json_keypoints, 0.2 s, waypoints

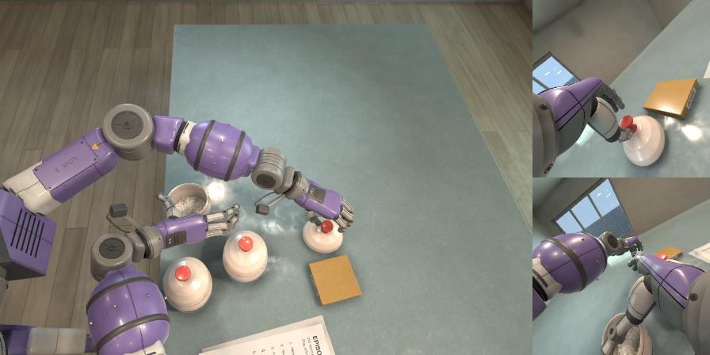R 441 291 160, 22 86 -46, 97 -25 0, 96, tips 15 -36 106, 21 130 107, 4 130 108, -13 131 105. L 741 249 78, 35 -9 -93, -84 42 -35, 43, tips 15 -19 124, 21 -76 125, 4 -78 125, -12 -77 122. Camera 509 -81 862, 10 51 -85, 99 -9 6
{"right": {"points": [413.8, 188.1, 215.1, 384.3, 306.0, 160.4, 496.7, 277.0, 160.3], "thumb": [15.1, -36.0, 106.5], "index": [21.1, 129.6, 107.0], "middle": [3.8, 130.1, 108.4], "ring": [-12.7, 130.8, 104.9]}, "left": {"points": [699.4, 258.9, 190.4, 714.6, 261.8, 67.3, 767.5, 235.6, 89.3], "thumb": [15.2, -18.6, 124.1], "index": [20.9, -75.6, 125.0], "middle": [3.8, -77.7, 125.1], "ring": [-12.4, -77.1, 121.7]}}

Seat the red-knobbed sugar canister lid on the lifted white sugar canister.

{"right": {"points": [413.8, 188.1, 215.1, 384.4, 306.1, 160.4, 496.7, 276.9, 160.2], "middle": [3.8, 130.0, 108.4], "ring": [-12.6, 131.0, 104.8]}, "left": {"points": [699.7, 259.1, 172.0, 716.4, 261.3, 49.5, 766.4, 236.5, 70.4], "thumb": [15.4, -19.4, 123.8], "index": [20.9, -75.1, 124.9], "middle": [4.0, -76.0, 125.1], "ring": [-12.4, -75.0, 121.7]}}
